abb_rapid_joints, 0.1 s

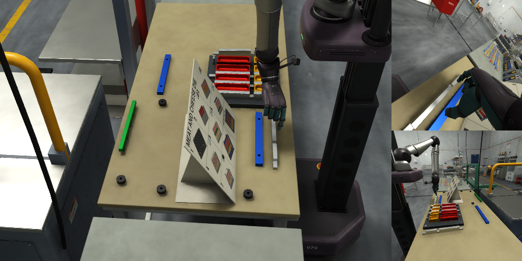R joints -45 66 -15 129 -61 -55 -16, 231 216 948, 6 1 -100, -35 94 -1, 51, tips 15 2 125, 15 92 125, 7 43 74, -10 40 66, -21 39 60. Torso joints 931. Base. Camera 363 1426 2058, 9 -71 -70, -100 -9 -3
MoveAbsJ [-44.7,66.3,-14.7,128.7,-61.3,-55.0,-16.0], vmax, fine, tool0;
g_MoveTo 50.7;
Set_thumb [15.1,1.7,124.7];
Set_index [14.9,91.5,125.5];
Set_middle [6.5,43.4,74.1];
Set_ring [-10.0,40.1,65.8];
Set_little [-21.0,39.2,59.5];
Set_torso [931.3];
Set_base [0.0,0.0,0.0];

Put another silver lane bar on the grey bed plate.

MoveAbsJ [-49.1,64.8,-8.7,126.5,-48.1,-50.2,-7.6], vmax, fine, tool0;
g_MoveTo 50.9;
Set_thumb [15.1,1.4,124.6];
Set_index [14.7,91.0,125.4];
Set_middle [6.5,43.4,74.2];
Set_ring [-10.1,40.3,65.9];
Set_little [-21.4,39.1,58.8];
